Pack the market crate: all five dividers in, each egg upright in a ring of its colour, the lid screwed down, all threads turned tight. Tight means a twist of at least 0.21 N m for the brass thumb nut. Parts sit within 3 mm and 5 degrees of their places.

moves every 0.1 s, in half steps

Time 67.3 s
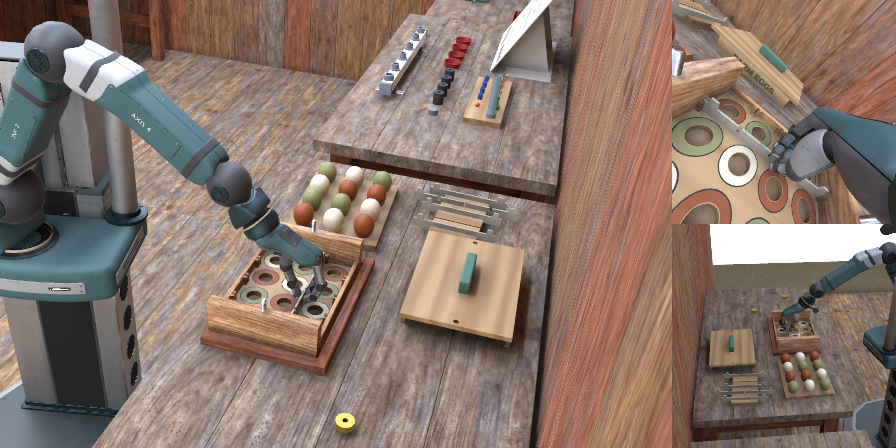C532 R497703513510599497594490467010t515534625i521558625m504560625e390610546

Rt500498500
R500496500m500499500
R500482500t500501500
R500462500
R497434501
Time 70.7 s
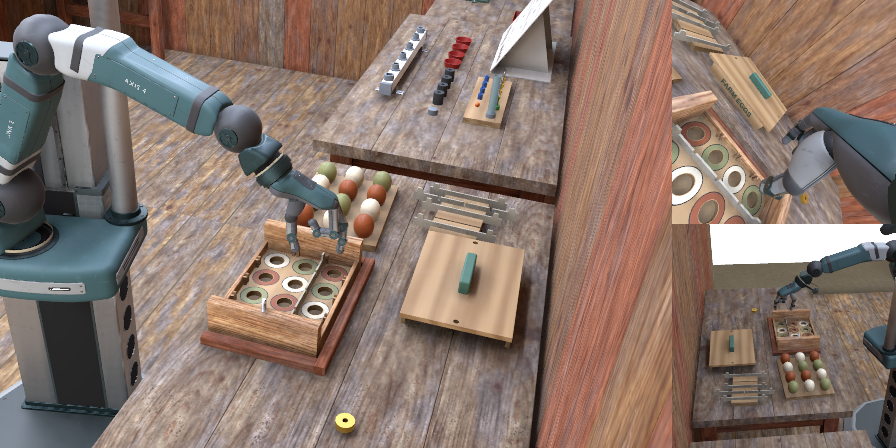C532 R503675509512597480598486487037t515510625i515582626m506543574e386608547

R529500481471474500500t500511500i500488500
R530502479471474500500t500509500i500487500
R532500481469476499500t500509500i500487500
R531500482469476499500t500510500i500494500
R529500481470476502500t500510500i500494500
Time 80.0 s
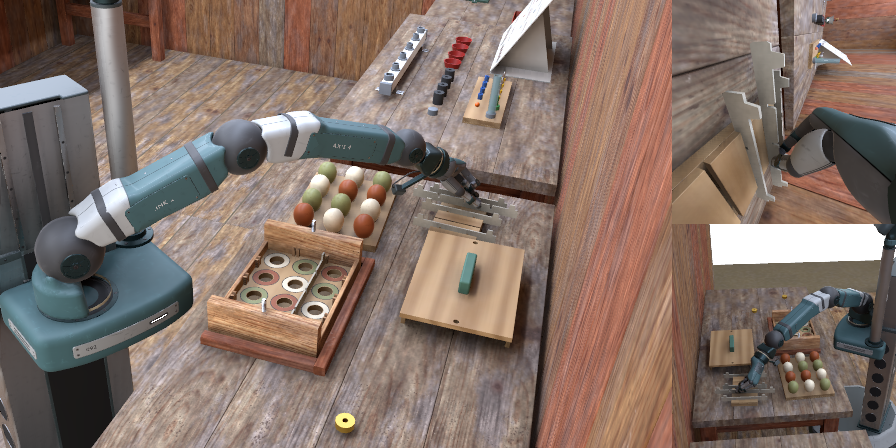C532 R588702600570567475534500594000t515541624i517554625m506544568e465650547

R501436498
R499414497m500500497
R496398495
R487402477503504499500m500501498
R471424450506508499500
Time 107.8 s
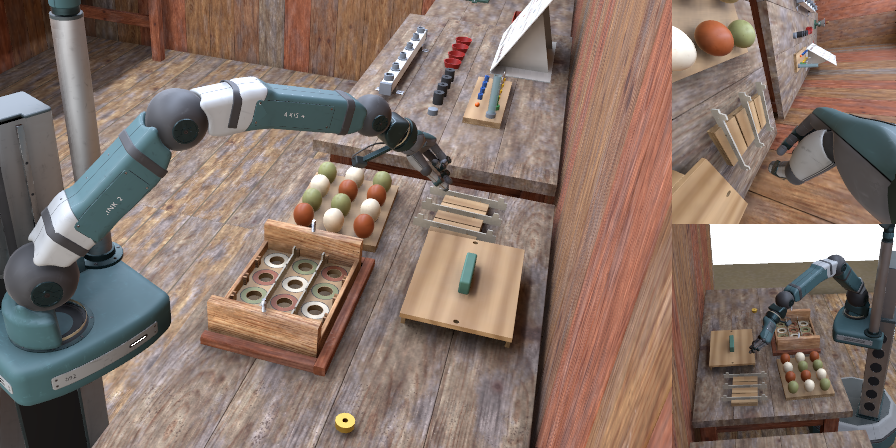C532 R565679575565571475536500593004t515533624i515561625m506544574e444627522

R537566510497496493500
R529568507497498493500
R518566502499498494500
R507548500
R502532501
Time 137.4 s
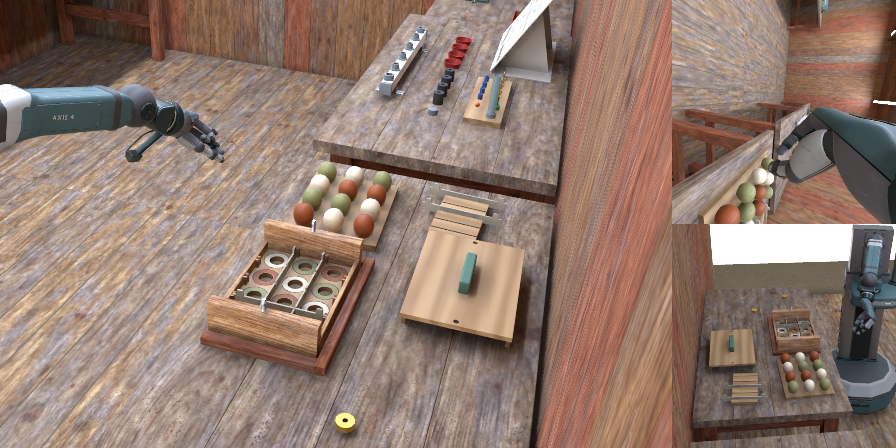C532 R454675589572569508489500599004t515533625i515561625m507544574e365623484

B573497461
B574497459
B572497460
B570497461
B568497462
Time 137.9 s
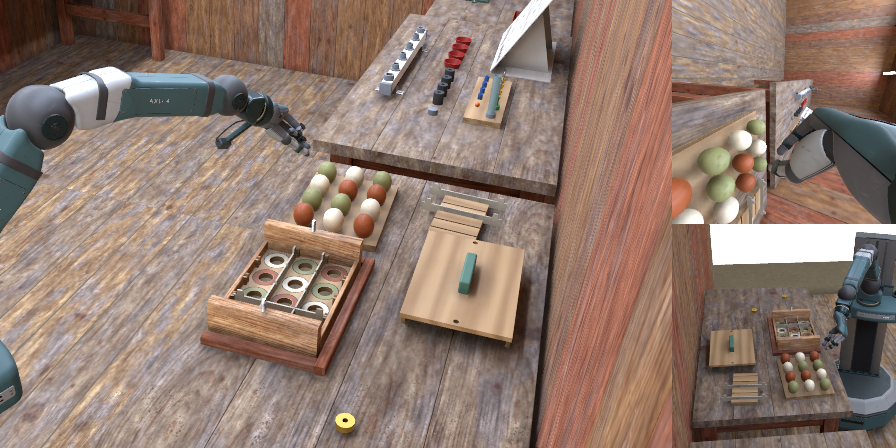C532 R497675600572569497505500600004t515533625i515561625m507544574e394623511

B566497464
B563498466
B558498469
R498498499 B552498471
B547498473
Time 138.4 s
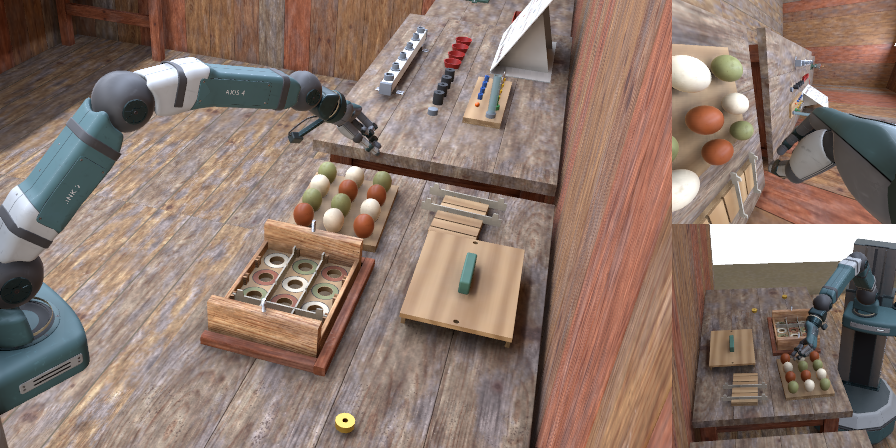C532 R533675605571569488517500599004t515533625i515561625m507544574e420623529

B541499478
B536499482
R499500502 B529499485
B522499489
R497498501 B514499493
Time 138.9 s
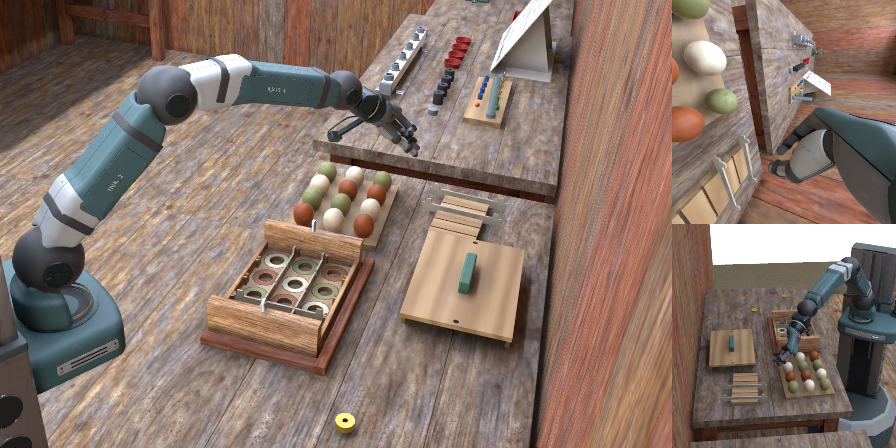C532 R551675606570569483523500597004t515533625i515561625m507544574e436624538

B507500497
hold
hold
hold
hold
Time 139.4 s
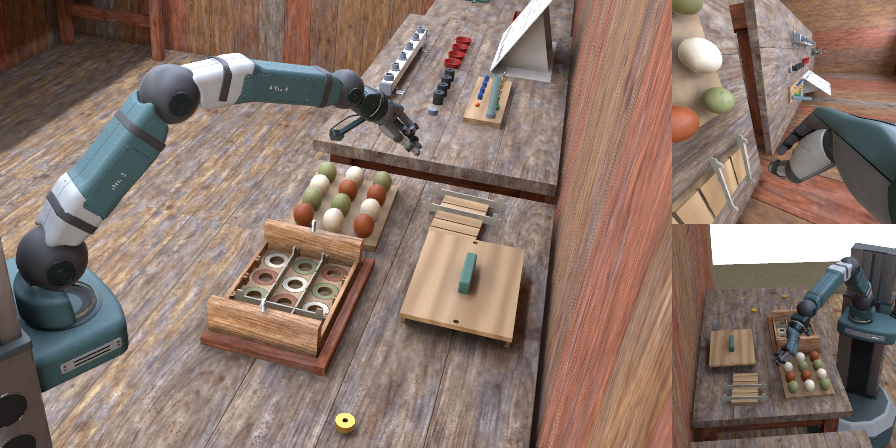C532 R552675607571569483523500597004t515533625i515561625m507544574e437623539

hold
hold
hold
hold
R504502498
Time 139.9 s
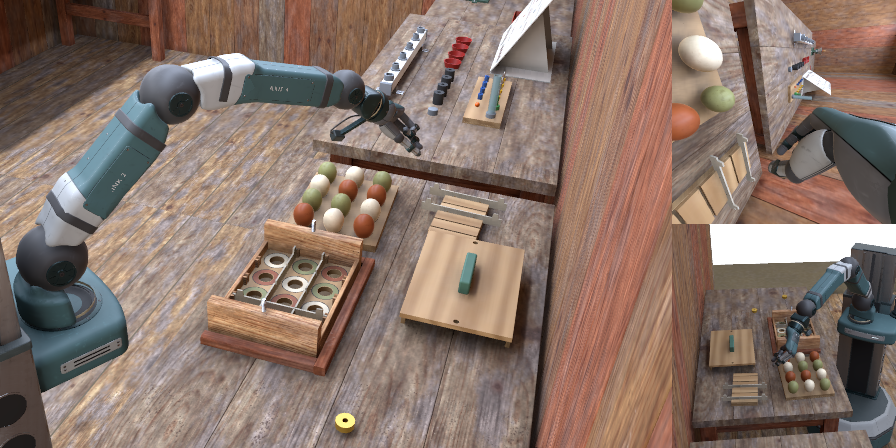C532 R552675606571569483523500597004t515533625i515561625m507544574e437623539

R521508490500504500500
R542516480500506500500
R564526468500510500500
R580536459500512500500
R585544458500512500500
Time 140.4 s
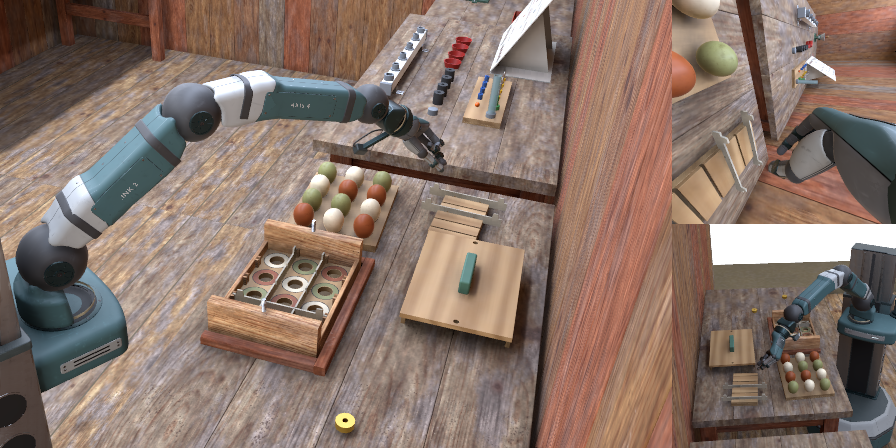C532 R567682599569569478530500595004t515533625i515561625m507544574e446631540

R578550463500510500500
R555558472500508500500
R534560482
R516552491
R505536496
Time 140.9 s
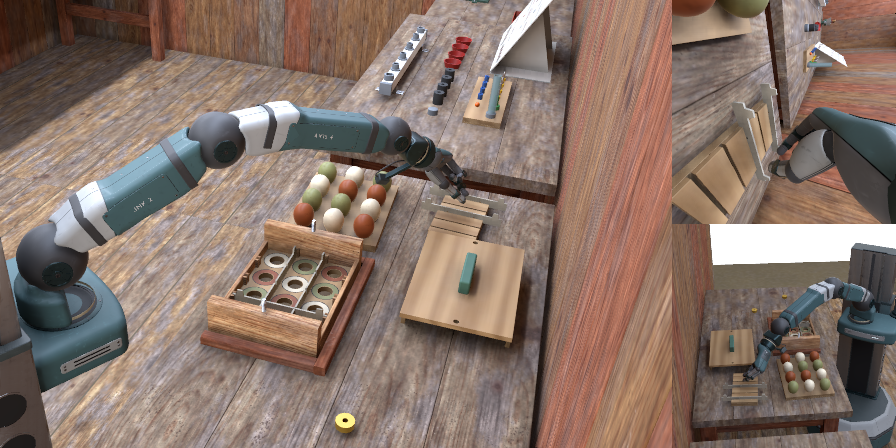C532 R578696593567570475535500594004t515533625i515561625m507544574e456644540

R501518498
R500506500
hold
hold
hold
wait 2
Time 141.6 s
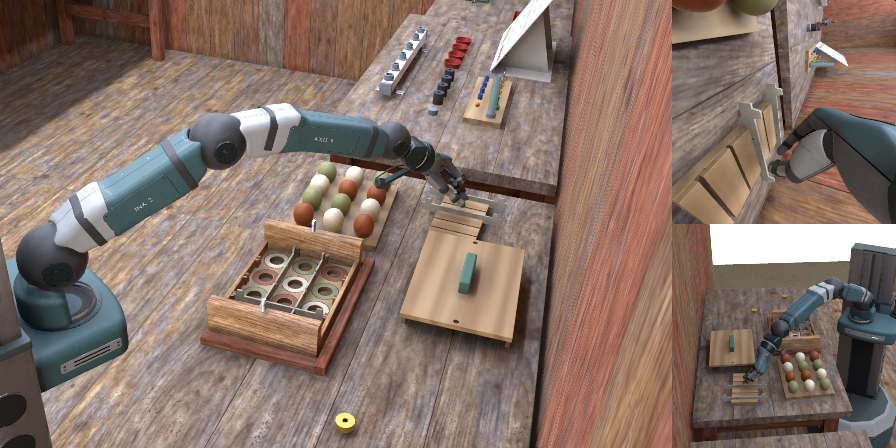C532 R578697593567569475535500594004t515533625i515561625m507544574e456645540

R500516500
R499532502501500498500
R499534502
R497526501
R500516500
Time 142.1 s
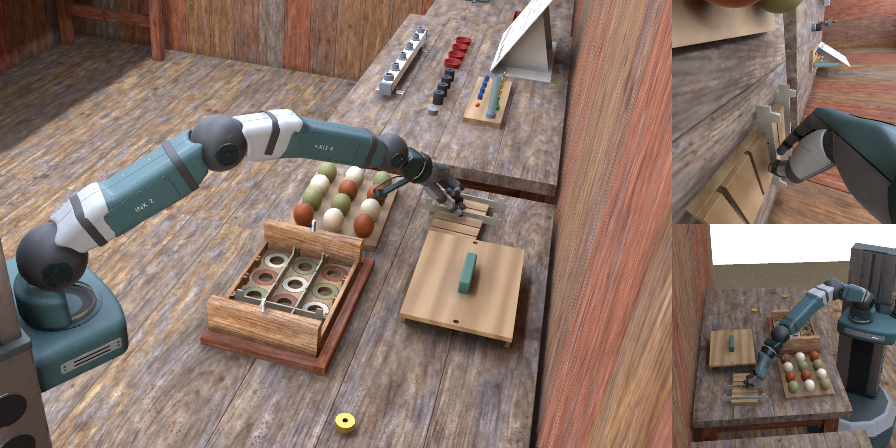C532 R578704593568569475535499594004t515533625i515561625m507544574e457646541

R500506500
hold
Rt500506500i501495500
hold
Rt500506500i501495500
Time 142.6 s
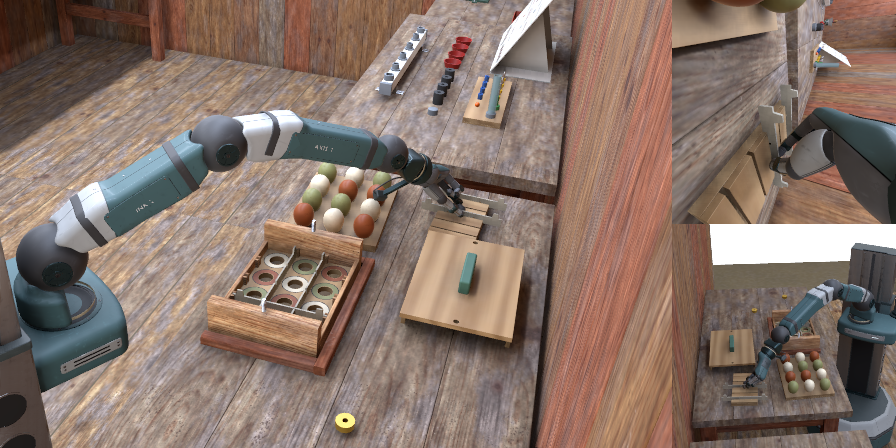C532 R578704593568569475535500594000t515538625i516557626m507544574e457646541

Rt500506500i501495500
Ri500495500
Rt500502499i500497499
Rt500505498i500495498m500500499
R500490500t501510496i502492496m500500497
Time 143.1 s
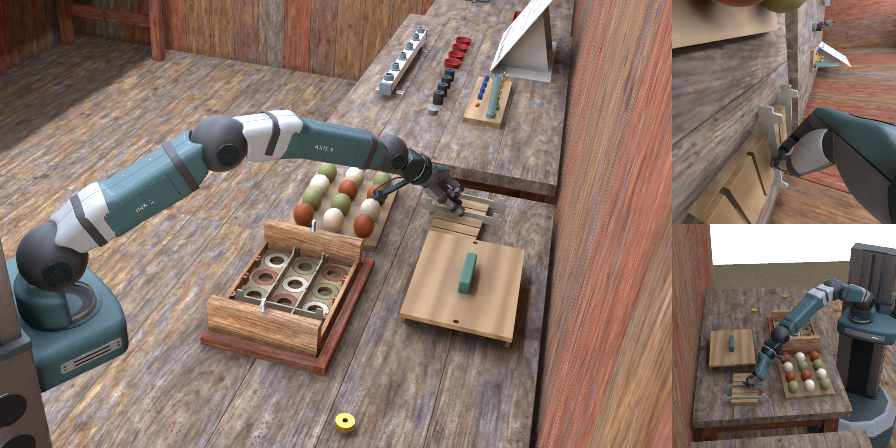C532 R578704593568569475535500594000t515540625i516555626m507544573e457646541

R500474500t501512496i502490496
R500454500m500500497
R500438500m500500497
R500418500m500500497
R497406498m500500497
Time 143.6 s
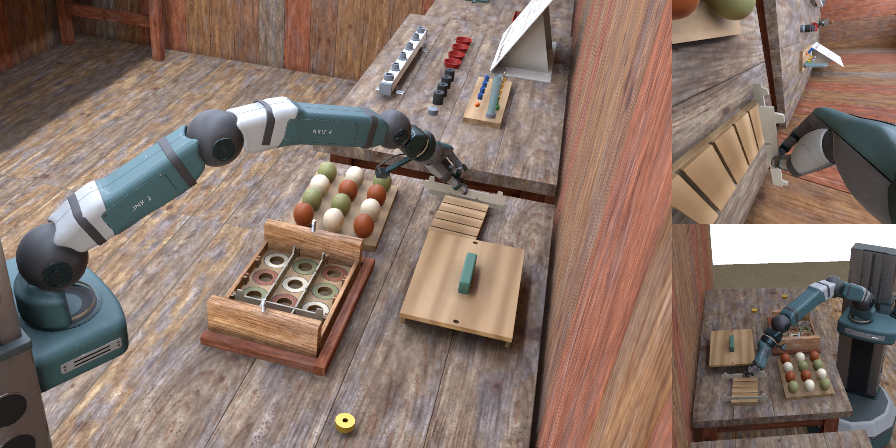C532 R578688594568569475535500594000t515542624i517555625m507544569e455643540

R481408490504502498500
R463422483511504495500m500500497
R444448475514506493500
R436478470517508492500m500500497
R446494473513506494500
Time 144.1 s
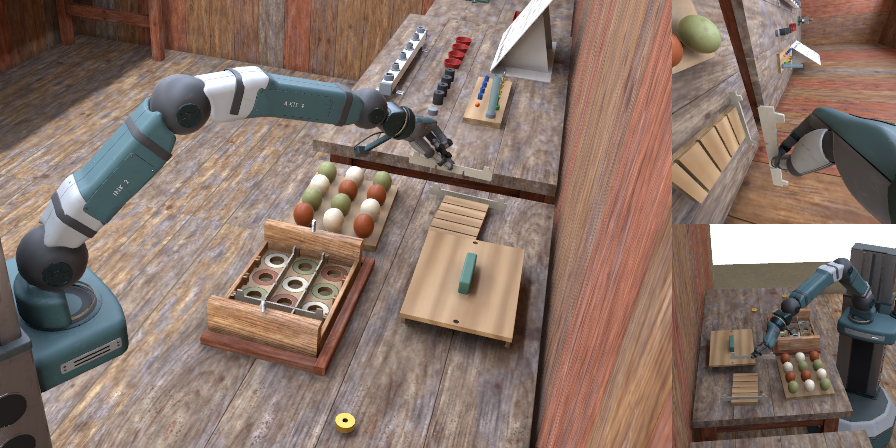C532 R565674588571568480539487591000t515542624i517555625m507544565e443625534

R464498481509504497500
R484502492m500501498
hold
hold
hold
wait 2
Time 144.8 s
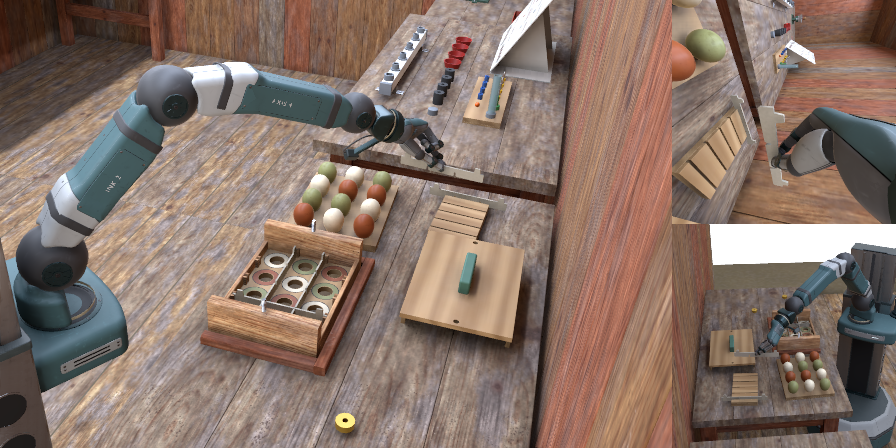C532 R562674586571568481540484590000t515542624i517555625m507545562e438621532

B496500502
B488500505
B479500508
B470500511
B463500514
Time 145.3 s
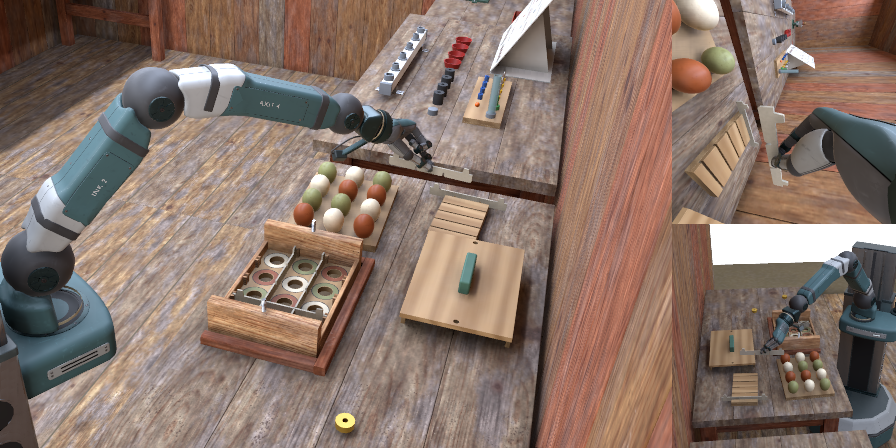C532 R555674585571568482538484591000t515542624i517555625m507545562e432621527

B455499517
B449499520
R497498501 B443499522
B438499523
B434498526
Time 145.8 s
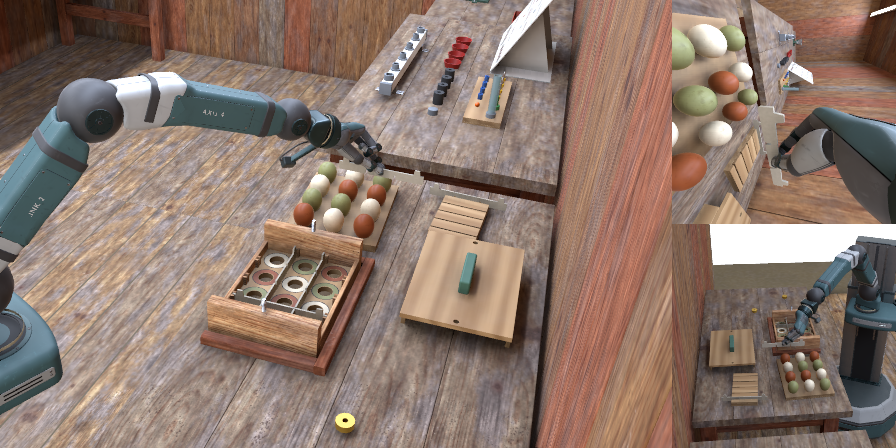C532 R527674579573568488531484594000t515542624i517555625m507545562e409621512

B431498527
Rt502510496 B429498527
B428498527
B429498528
B430498527
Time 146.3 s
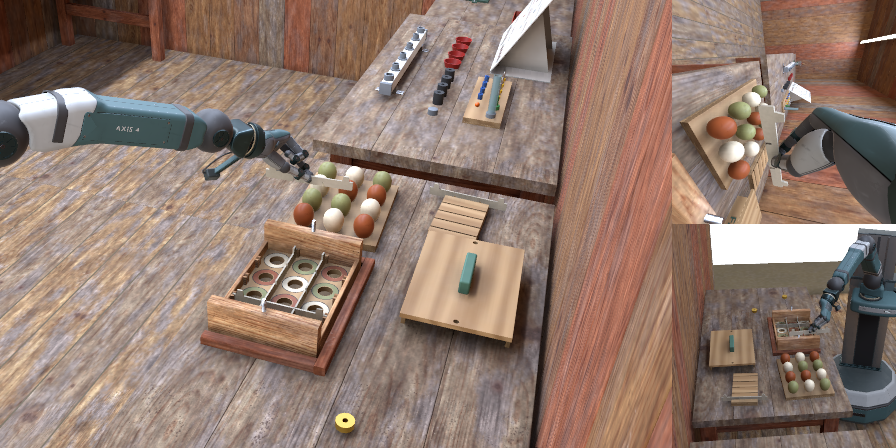C532 R491674567574568495521484597000t515542624i517555625m507545562e381621488

B432498525
B435499524
B440499522
B446499522
B452499520
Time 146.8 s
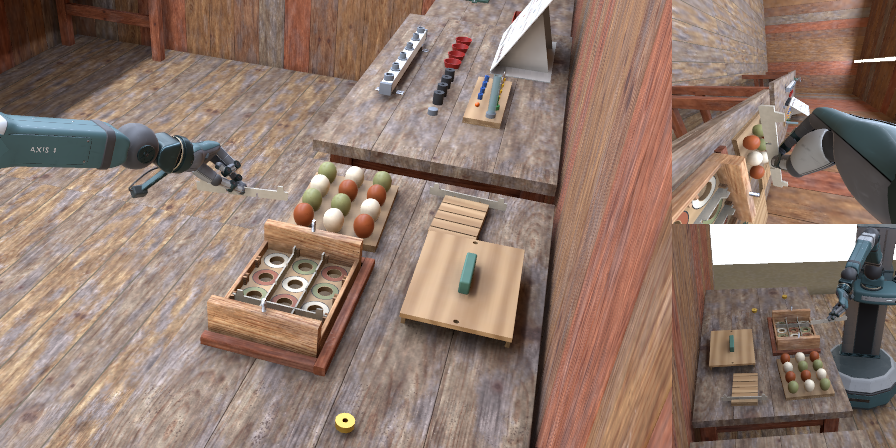C532 R461674552574568502512484598000t515542624i517555625m507545562e359621464

B458499516
R503502499 B466499513
B474499510
B482500506
B491500503
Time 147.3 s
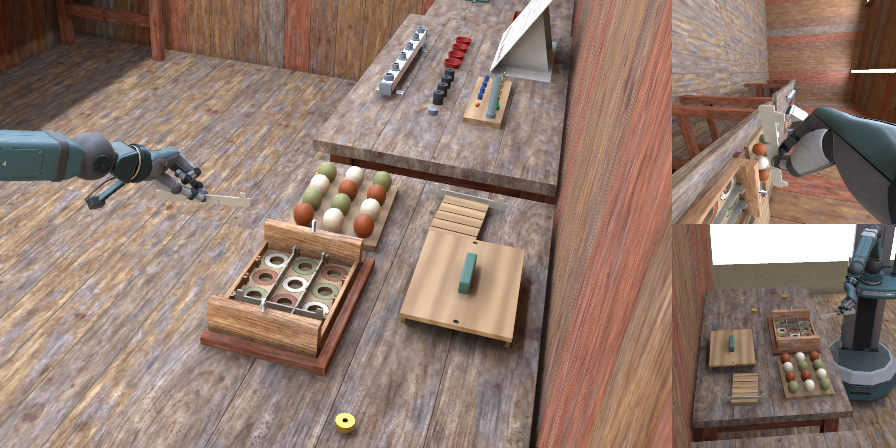C532 R447674544574568505507484598000t515542624i517555625m507545562e348621451

R502500501
hold
hold
hold
hold
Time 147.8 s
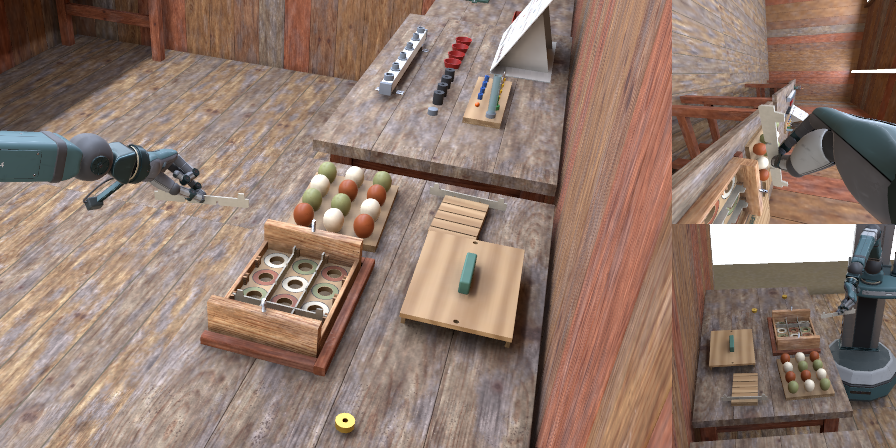C532 R446674544573568505507484598000t515542624i517555625m507545562e348621451

hold
hold
R519508489500502500500
R539516478498506499500
R555522467498508499500
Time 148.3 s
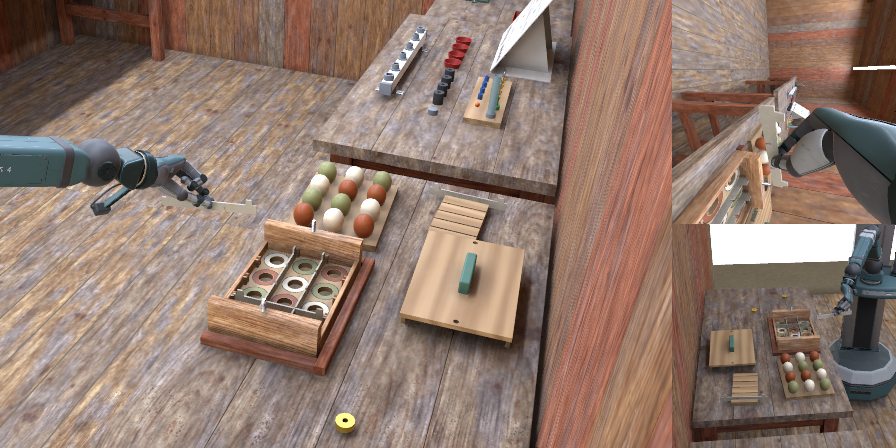C532 R452676541574567503510485598000t515542624i517555625m507545562e350622451

R561524462498510499500
R565526459498510499500
R567528460498510499500
R565528459498510499500
R566526458499510497500
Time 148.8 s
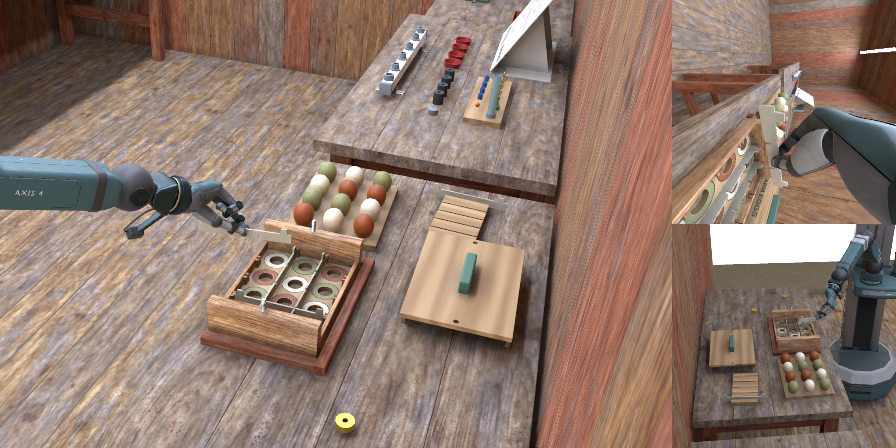C532 R469683531574567495519486597000t515542624i517555625m507545562e358628451

R568526459499510497500
R568528459498510499500
R565526459498508499500
R561524462498508499500
R547520469498506499500
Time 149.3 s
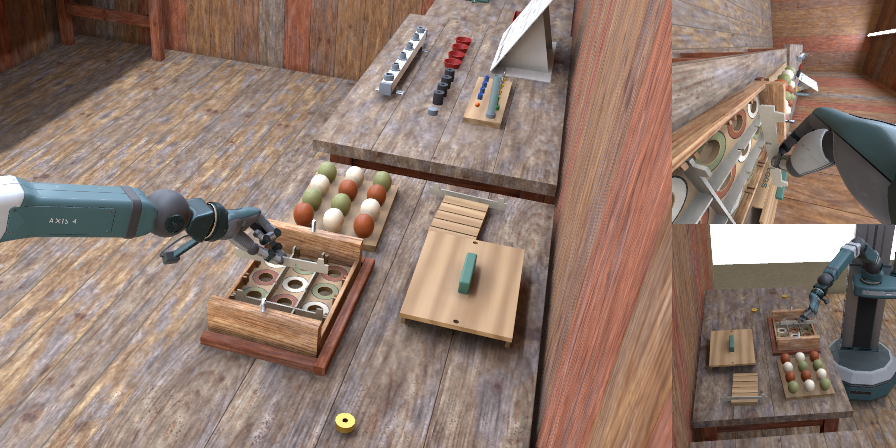C532 R486690520574566488527487596000t515542624i517555625m507545562e368638451

R529514481498504499500
R514504490
hold
R501498498t502510497i501489496
hold
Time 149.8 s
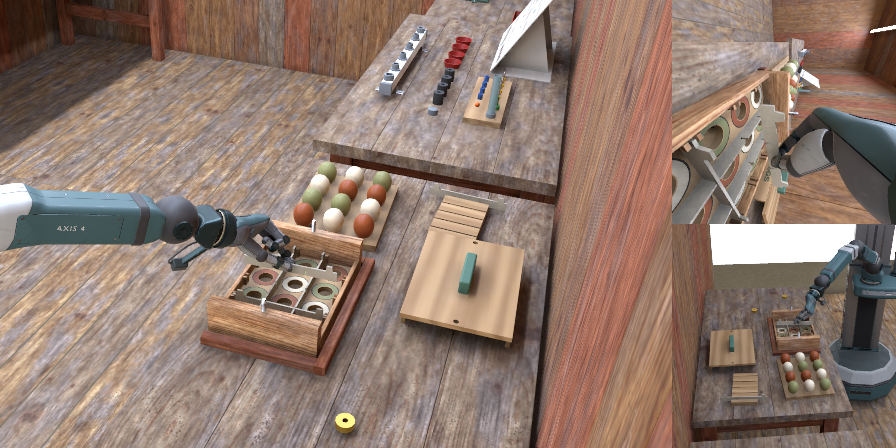C532 R489691518574566487528488595000t515541624i516554625m507545562e371641451

hold
hold
hold
R502512501501500498500
R503524499
R503526499
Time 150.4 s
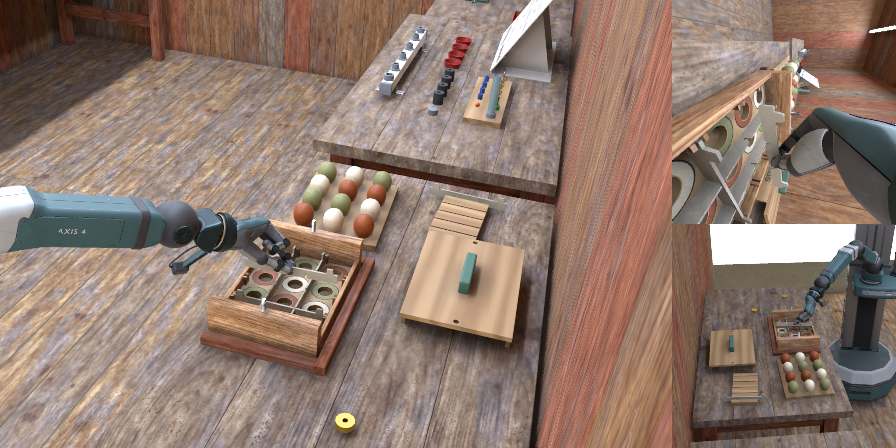C532 R489694518575565487527487595000t516541624i516554625m507545562e371641451

R503518499
R500510500
hold
hold
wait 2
R500502500
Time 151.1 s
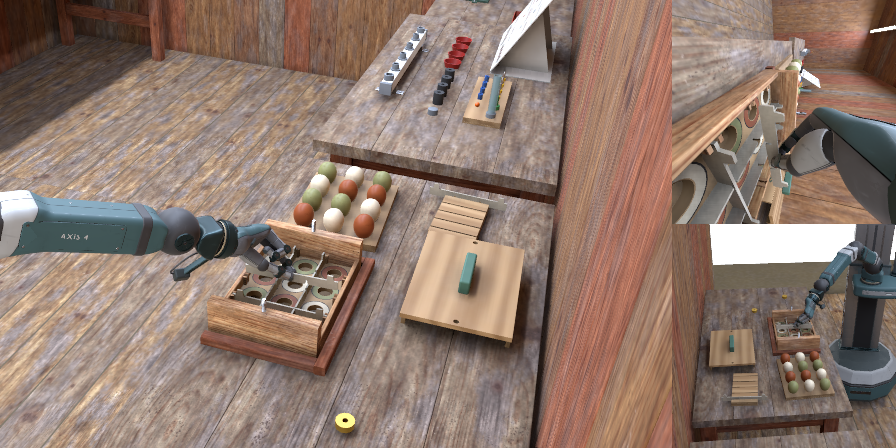C532 R489696518575565487528487595000t516541624i516554625m507545562e372642451

R500506500
R500510500
R500510500
R500510500
R500510500
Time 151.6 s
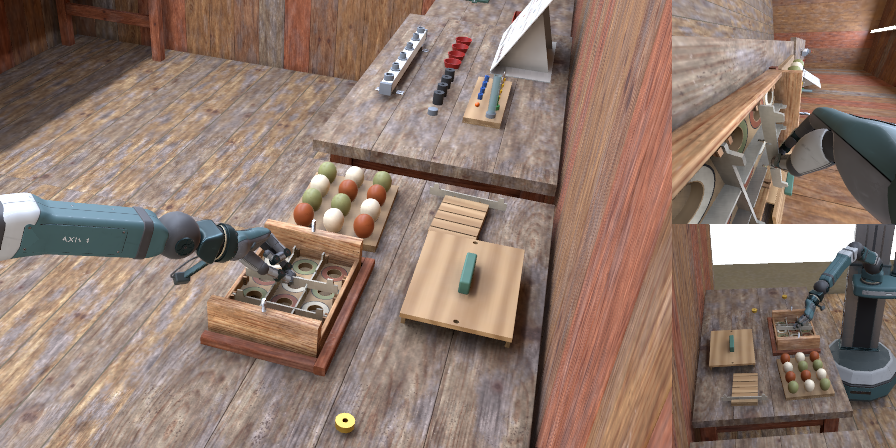C532 R489698518575565487528487595000t516541624i516554625m507545562e372643451

R500510500
R500510500
R500510500
R500510500
R503512499
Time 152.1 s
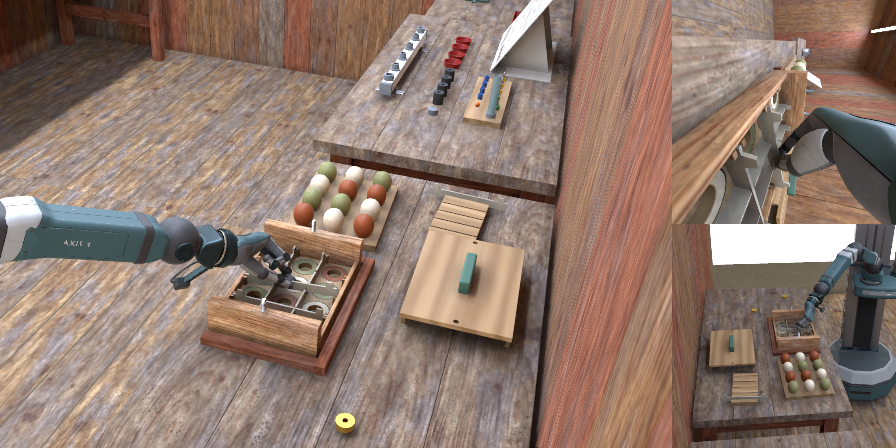C532 R489701518575565487527487595000t515541624i516554625m507545562e372644451

R501512498
R502512501
R500510500
R502508501
R500504500
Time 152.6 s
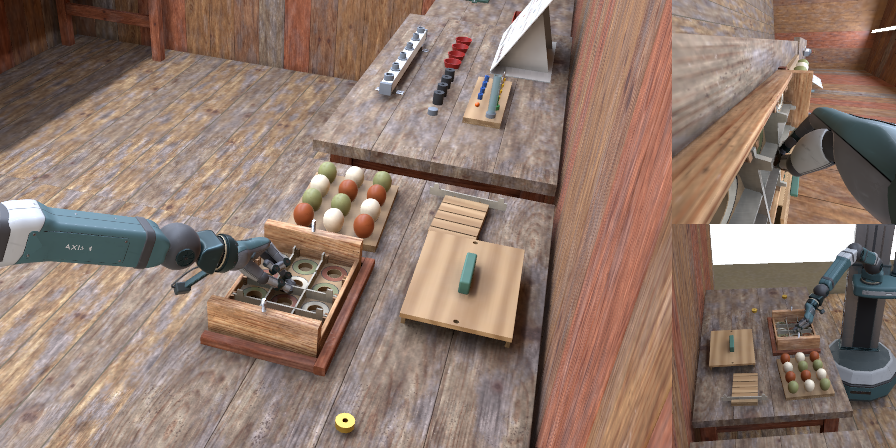C532 R489703518575565487527487595000t515541624i516554625m507545562e373644452

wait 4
Rt501505498i501495498
Rt500499500i500499500
Rt500498500i500502500
Rt500496500i499504500
Rt500492500i499507500m500500502
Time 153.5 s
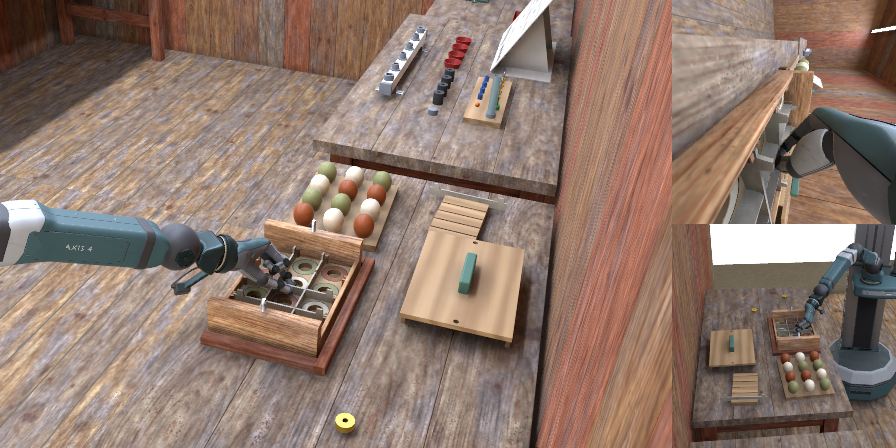C532 R489704518575565487528487595000t515539624i516556625m507545562e373644452

Rm500497504
Rt500496500i499502500m500499507
Rm500500504
R500490500i500499500m500500503
R500474500m499501504
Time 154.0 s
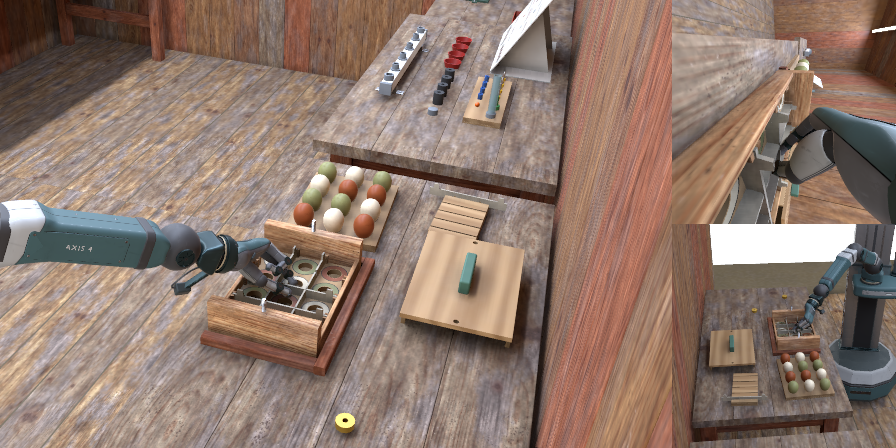C532 R489703518575565487528487595004t515533624i515561626m507544569e373644452

R500454500
R500434500m499501503
R497416501m500500502
R493406503
R475414512497496501500m500500502
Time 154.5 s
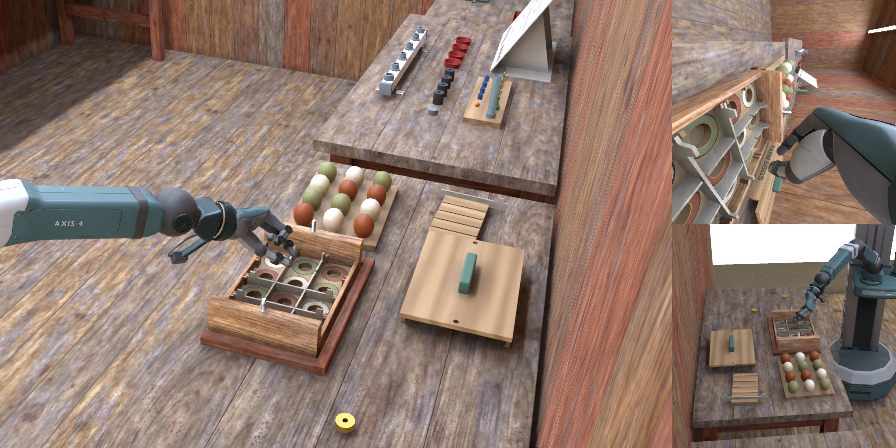C532 R489685518575565488527487595004t515533624i515561626m506544573e370639450

R451436527494492501500m500500501
R430460537493488503500
R420482545493486503500
R413496548492484504500
R412500550491484503500
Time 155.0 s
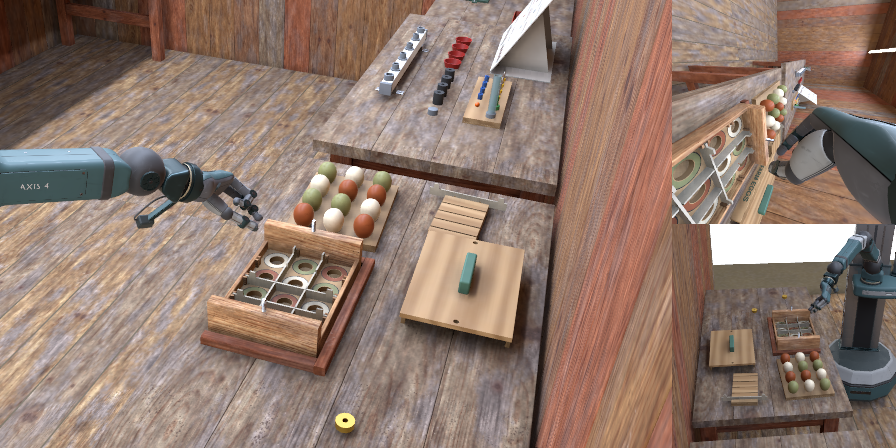C532 R471675528575566492517493598004t515533624i515561626m506544574e359629450

R416498547491484503500
R424498543493486503500
R439498534495488504500
R457500525496492502500
R476500515
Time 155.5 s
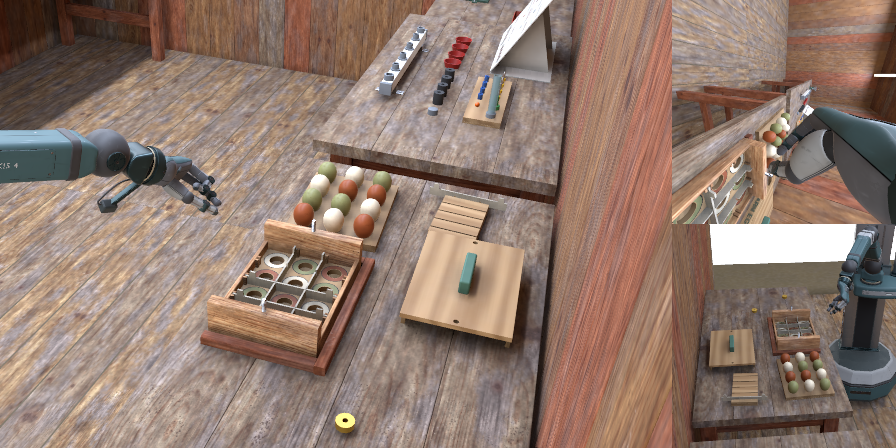C532 R453675538574567497505499600004t515533624i515561626m506544574e351623451

R488500507500498500500
hold
hold
hold
B502500499
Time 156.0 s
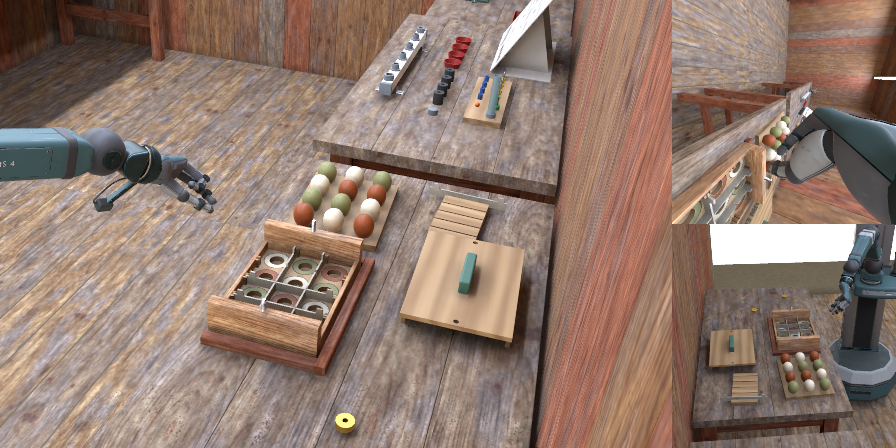C532 R451675539574567497504499600004t515533624i515561626m506544574e351623451

B507500498
B514500497
B522500495
B530500493
B538500491
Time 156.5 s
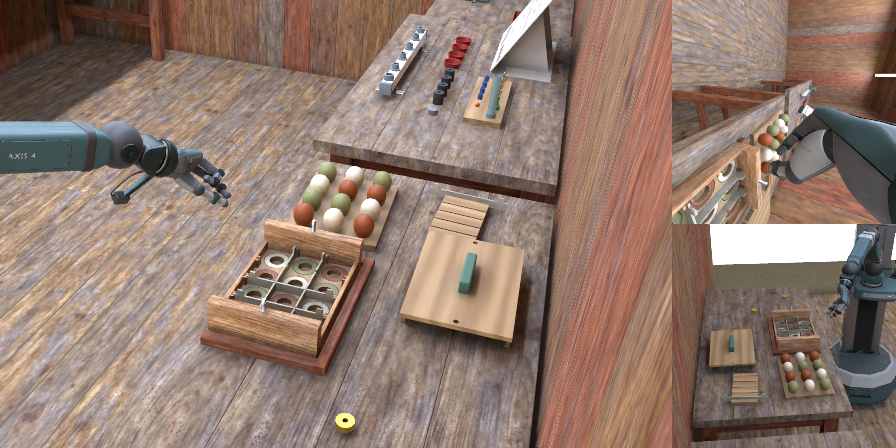C532 R459675546574567496506499600004t515533624i515561626m506544574e356623458

B545500489
B550499487
B555499486
B561499487
B565499487
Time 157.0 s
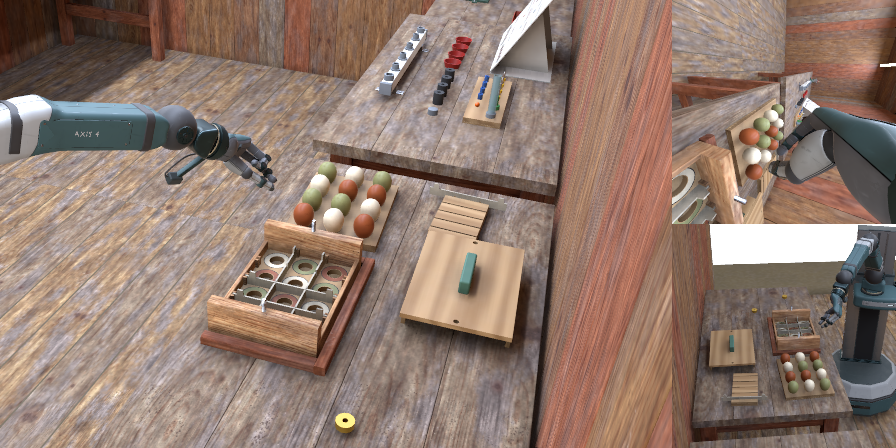C532 R480675564574567493511499599004t515533624i515561626m506544574e372623480

B568499485
B570499484
B572499484
B572499483
B573499483
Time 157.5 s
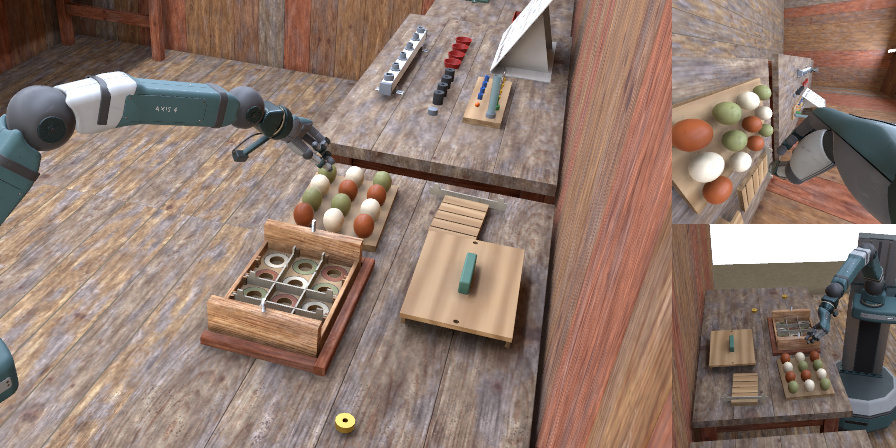C532 R508675586573567488517499599004t515533624i515561626m506544574e395623509

B572499483
B571499484
B568499485
B564499486
B560499486
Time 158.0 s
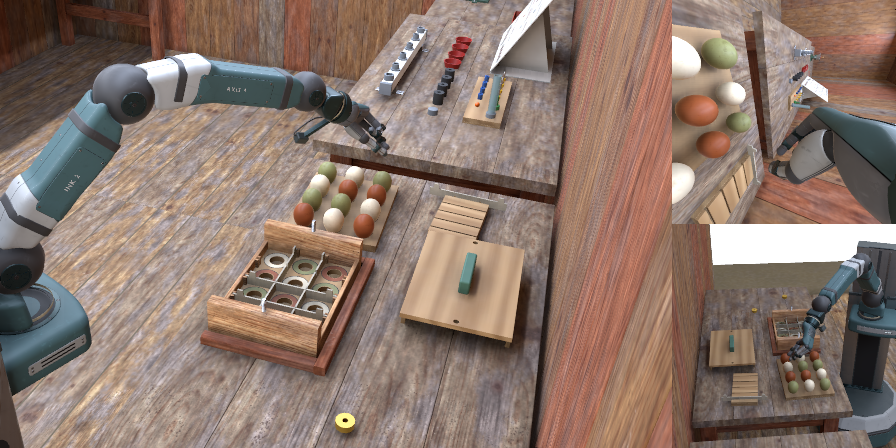C532 R537675605572567484522499597004t515533624i515561626m506544574e419623535

B555499487
B550499489
B543499491
B536500493
B530500495
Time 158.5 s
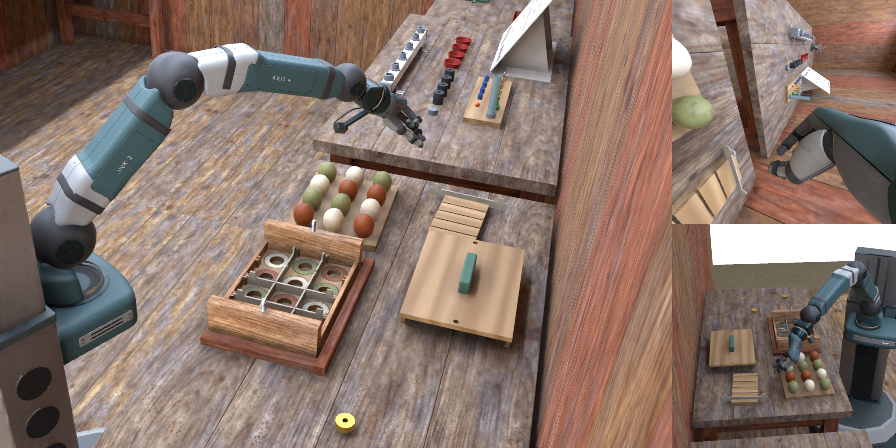C532 R556675617571567481526499597004t515533624i515561626m506544574e437623553

B522500495
B514500495
R499498497 B506500497
B502500492
B500500477
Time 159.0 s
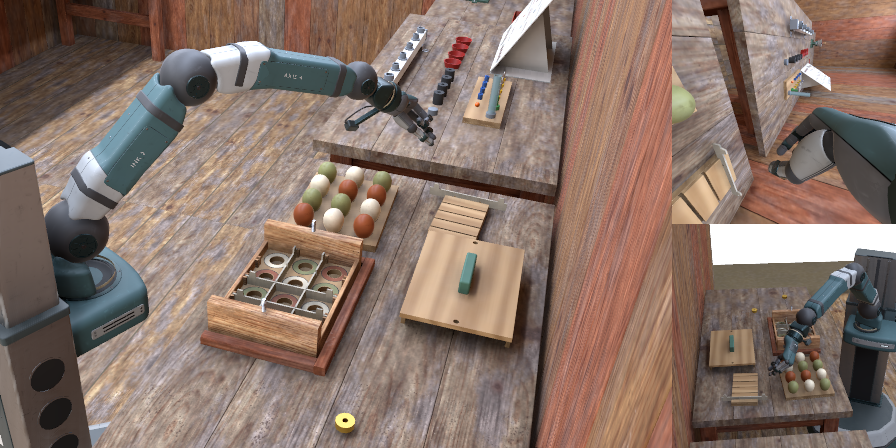C532 R561675617571567480528499596004t515533624i515561626m506544574e442623557

R501500498 B500500458
R502500497 B500500444
B500500438
R501500498 B500500438
B500500443
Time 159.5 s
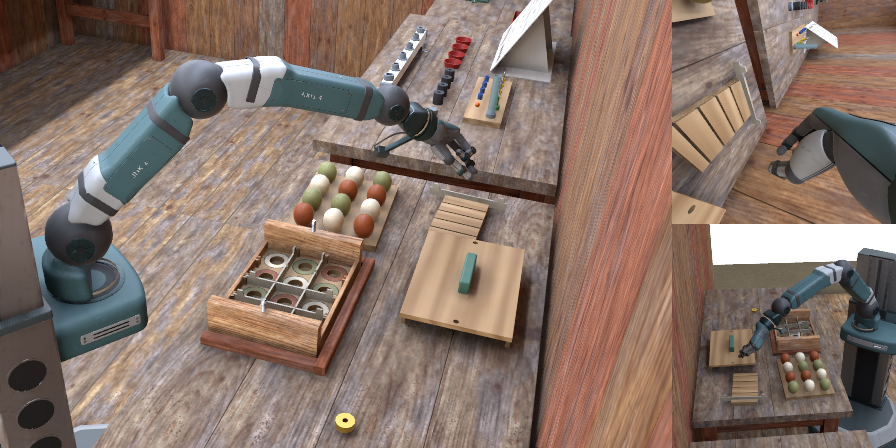C532 R578675577565567465548499588004t515533624i515561626m506544574e449623545

R500500500 B500500456
B500500473
R498500503
R498500503
hold
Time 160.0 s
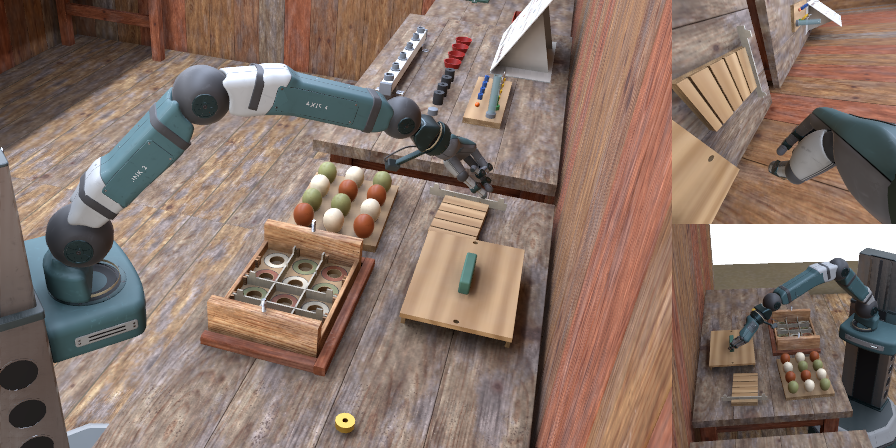C532 R582675565563567461553499585004t515533624i515561626m506544574e451623539

hold
hold
R501504520500498500500
R502510544500494500500
R502518569500490500500
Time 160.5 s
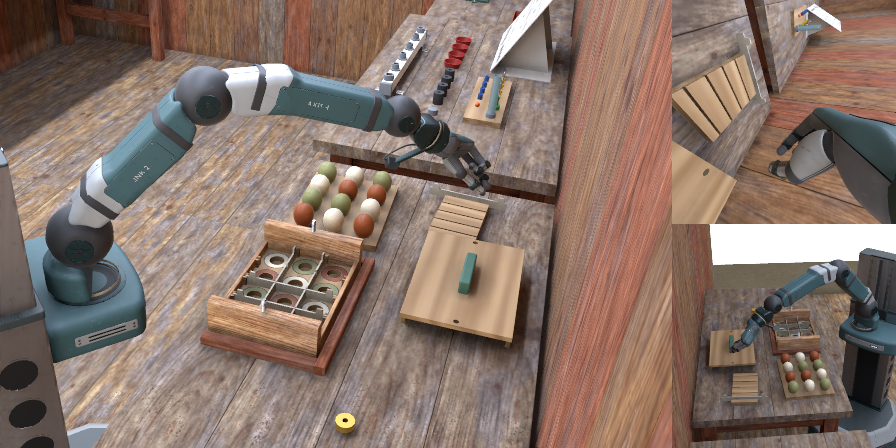C532 R582676571564567463551499586004t515533624i515561626m506544574e452624541

R503520586500488500500
R502522595500488500500
R502522598502488501500
R502522598501488503500
R504522596500488500500
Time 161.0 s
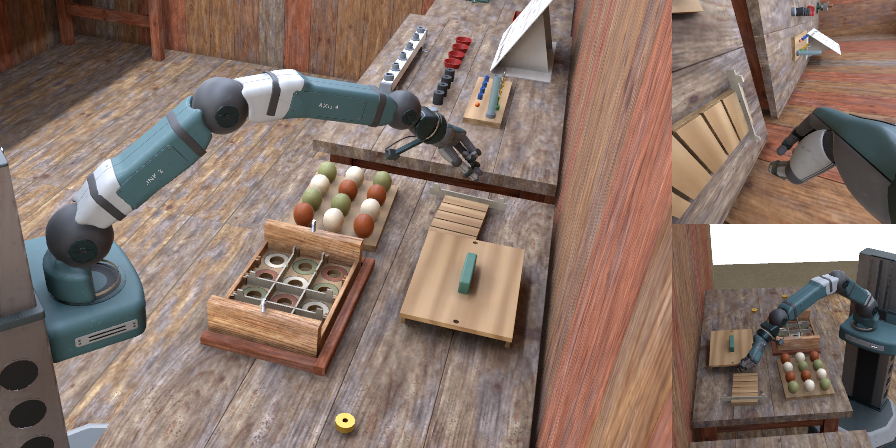C532 R583682596567569471541500591004t515533624i515561626m506544574e457632550

R502530590500488500500
R501540578500490500500
R501550556500492500500
R501554534
R499546516
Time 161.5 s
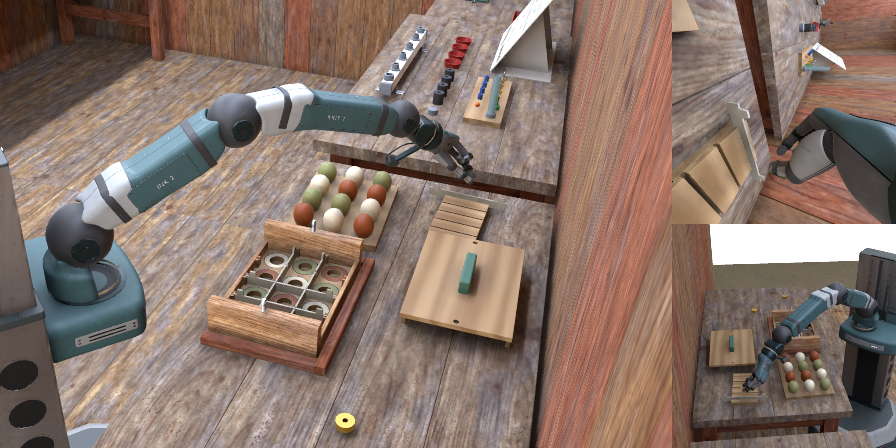C532 R584694611568569475534500594004t515533624i515561626m506544574e462642558

R498534506
R499516502
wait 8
R501500498
hold
hold
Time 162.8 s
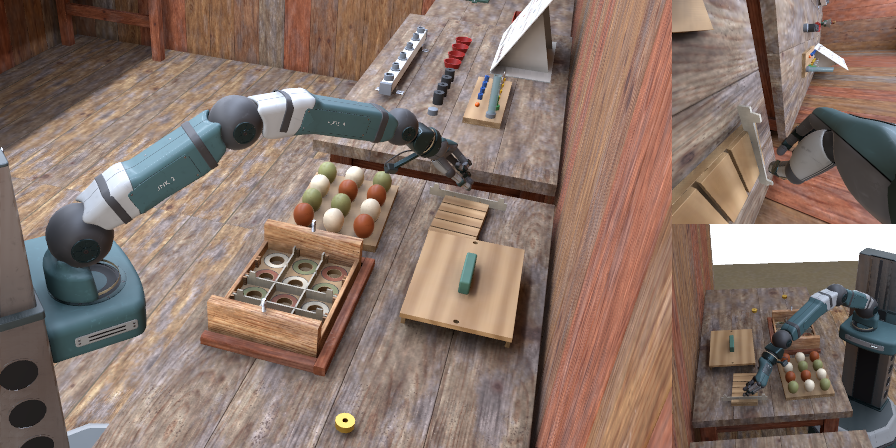C532 R584697611569568475534500594004t515533624i515561626m506544574e462644558

hold
R502512497
R503522492
R502526494
R501522496
